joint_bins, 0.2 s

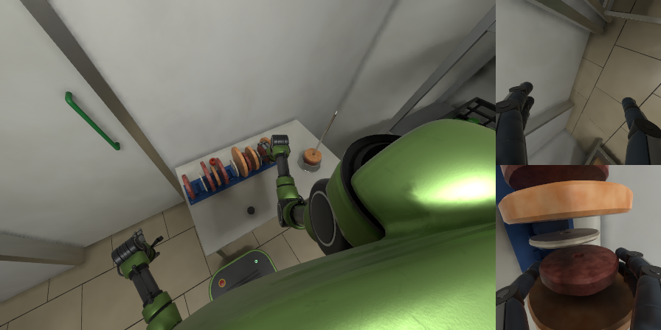R joints 26 13 85 2 -93 -26, 608 -428 114, 71 0 -71, 71 0 71, 106, tips 0 -61 146, 12 62 147, -12 62 147. L joints 16 -13 104 0 -91 0, 448 326 43, 60 18 -78, -75 -21 -63, 126, tips 0 75 145, 12 -74 147, -12 -74 147. Torso joints 647. Base. Head -29 56. Camera 96 -35 921, 49 -27 -83, -48 -88 0

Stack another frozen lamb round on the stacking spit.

133 121 160 139 106 133 185 128 128 128 128 128 128 128 128 128 128 128 128 128 128 128 255 128 128 128 128 128 128 128 128 128 128 128 128 128 128 128
